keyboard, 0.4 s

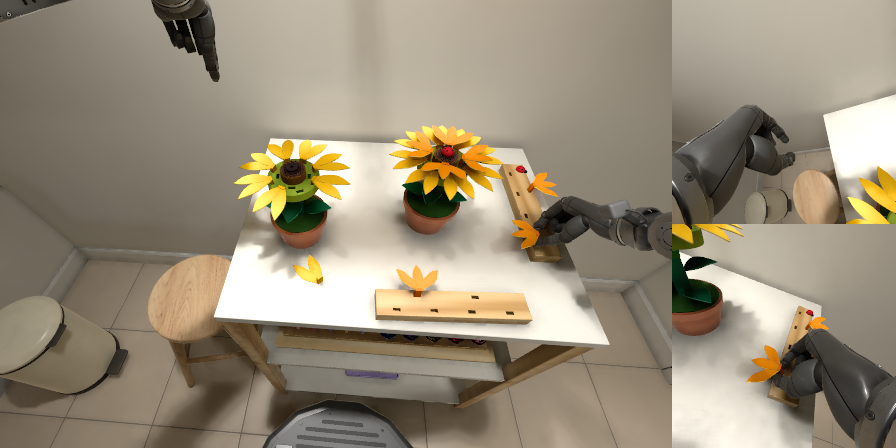R 404 515 366, -36 93 7, 10 -3 99, 1, tips 15 34 124, 16 58 125, 6 43 72, -10 41 64, -21 40 58. L -212 265 545, 0 100 0, 27 0 -96, 8, tips 15 -31 125, 16 -63 126, 7 -44 74, -10 -41 66, -21 -39 59. Base. Head 5 49. Camera 1359, 0 79 61, 100 1 0

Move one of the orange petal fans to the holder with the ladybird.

R> d3 f3 w1 x1 L> x1
